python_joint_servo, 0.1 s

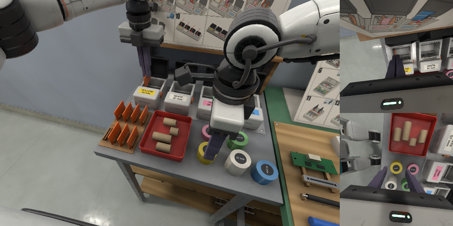R joints 120 19 -112 110 -66 70 -5, 372 -42 79, 0 1 -100, 100 -6 0, 66. L joints 102 20 -105 49 106 -89 24, 618 207 85, 0 0 -100, -6 -100 0, 2. Torso joints 283. Base. Head 12 49. Camera 146 16 426, 65 14 -75, 21 -98 0
right.servo_j([2.100, 0.326, -1.960, 1.926, -1.149, 1.227, -0.084])
right.gripper.move(0.066)
left.servo_j([1.782, 0.347, -1.839, 0.851, 1.850, -1.555, 0.417])
left.gripper.move(0.002)
torso.move(0.283)
base.move(0.000, 0.000, 0.000)
head.move(0.213, 0.848)

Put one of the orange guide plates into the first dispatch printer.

right.servo_j([2.101, 0.327, -1.960, 1.926, -1.149, 1.226, -0.084])
left.servo_j([1.776, 0.344, -1.840, 0.852, 1.847, -1.550, 0.422])
left.gripper.move(0.000)
